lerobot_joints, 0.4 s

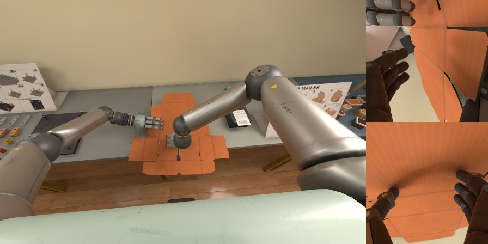R joints 86 8 -125 105 -54 -40 95, 487 -6 25, 45 7 -89, 2 100 9, 93, tips 0 -57 144, 23 54 146, 0 54 147, -23 54 146. L joints 55 35 -82 55 -42 50 -6, 587 99 53, 0 -93 -37, 47 32 -82, 63, tips 0 43 145, 23 -38 147, 0 -38 147, -23 -38 147. Torso joints 877. Base. Head -5 54. Camera 127 -4 713, 58 -5 -81, -8 -100 0
{"right_j1.pos": 85.6, "right_j2.pos": 8.2, "right_j3.pos": -124.7, "right_j4.pos": 104.6, "right_j5.pos": -53.5, "right_j6.pos": -39.8, "right_j7.pos": 95.2, "right_grip.pos": 74, "right_thumb_x.pos": 0.0, "right_thumb_y.pos": -56.6, "right_thumb_z.pos": 144.5, "right_index_x.pos": 23.0, "right_index_y.pos": 53.8, "right_index_z.pos": 146.2, "right_middle_x.pos": 0.0, "right_middle_y.pos": 53.8, "right_middle_z.pos": 146.5, "right_ring_x.pos": -23.0, "right_ring_y.pos": 54.2, "right_ring_z.pos": 146.5, "left_j1.pos": 55.2, "left_j2.pos": 34.5, "left_j3.pos": -81.8, "left_j4.pos": 54.8, "left_j5.pos": -42.0, "left_j6.pos": 50.2, "left_j7.pos": -6.5, "left_grip.pos": 50, "left_thumb_x.pos": 0.0, "left_thumb_y.pos": 42.7, "left_thumb_z.pos": 145.3, "left_index_x.pos": 23.0, "left_index_y.pos": -38.2, "left_index_z.pos": 146.5, "left_middle_x.pos": 0.0, "left_middle_y.pos": -38.2, "left_middle_z.pos": 146.5, "left_ring_x.pos": -23.0, "left_ring_y.pos": -38.2, "left_ring_z.pos": 146.5, "t1.pos": 876.8, "forward.pos": 0.0, "left.pos": 0.0, "turn_left.pos": 0.0, "pan.pos": -4.6, "tilt.pos": 54.3}

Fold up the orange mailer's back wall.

{"right_j1.pos": 84.8, "right_j2.pos": 8.5, "right_j3.pos": -125.5, "right_j4.pos": 103.7, "right_j5.pos": -51.2, "right_j6.pos": -39.8, "right_j7.pos": 93.3, "right_grip.pos": 73, "right_thumb_x.pos": 0.0, "right_thumb_y.pos": -54.8, "right_thumb_z.pos": 145.4, "right_index_x.pos": 23.0, "right_index_y.pos": 53.6, "right_index_z.pos": 146.3, "right_middle_x.pos": 0.0, "right_middle_y.pos": 53.6, "right_middle_z.pos": 146.3, "right_ring_x.pos": -23.0, "right_ring_y.pos": 53.6, "right_ring_z.pos": 146.3, "left_j1.pos": 55.5, "left_j2.pos": 34.4, "left_j3.pos": -81.9, "left_j4.pos": 54.6, "left_j5.pos": -42.1, "left_j6.pos": 50.4, "left_j7.pos": -6.4, "left_grip.pos": 38, "left_thumb_x.pos": 0.0, "left_thumb_y.pos": 36.2, "left_thumb_z.pos": 143.8, "left_index_x.pos": 23.0, "left_index_y.pos": -37.4, "left_index_z.pos": 146.8, "left_middle_x.pos": 0.0, "left_middle_y.pos": -37.4, "left_middle_z.pos": 146.8, "left_ring_x.pos": -23.0, "left_ring_y.pos": -37.4, "left_ring_z.pos": 146.8, "t1.pos": 876.0, "forward.pos": -0.1, "left.pos": 0.0, "turn_left.pos": 0.0, "pan.pos": -4.6, "tilt.pos": 54.3}
